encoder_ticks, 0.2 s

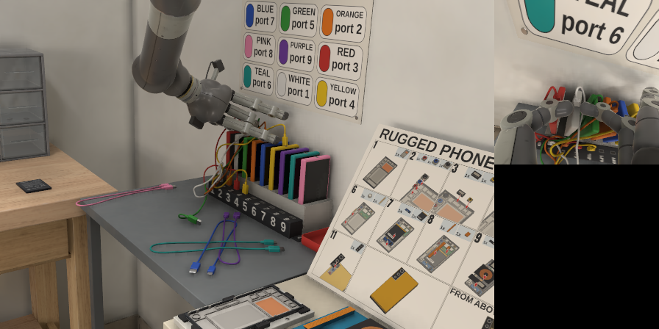R joints 42 79 57 98 48 -69 30, 826 -84 174, 79 -30 -54, -25 -95 18, 10, tips 0 -18 158, 30 117 164, 0 15 159, -30 118 163. Torso joints 917. Base. Camera -263 -810 473, 80 53 -29, 56 -83 4
2521,2943,2694,3165,2590,1262,2389,10,0,-18,158,30,117,164,0,15,159,-30,118,163,917,0,0,2048

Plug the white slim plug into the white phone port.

2523,2943,2699,3166,2593,1261,2389,20,0,-21,158,30,125,157,0,21,160,-30,126,156,918,0,0,2048
